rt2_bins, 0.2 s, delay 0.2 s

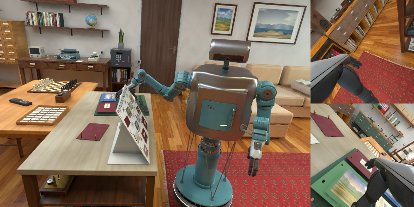R 64 -648 879, 0 0 -100, 46 -89 0, 96, tips 15 -26 115, 21 120 116, 4 120 117. L 368 195 760, -17 0 -99, -99 0 17, 96, tips 15 12 123, 21 -106 124, 4 -106 125. Base. Camera 1320 -59 1388, -90 -26 -36, -30 95 6

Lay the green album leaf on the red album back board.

0 127 128 120 128 128 128 0 128 128 128 128 128 128 128 128 128 128 128 128 128 128 128 0 128 128 128 128 128 128 128 128 128 128 128 128
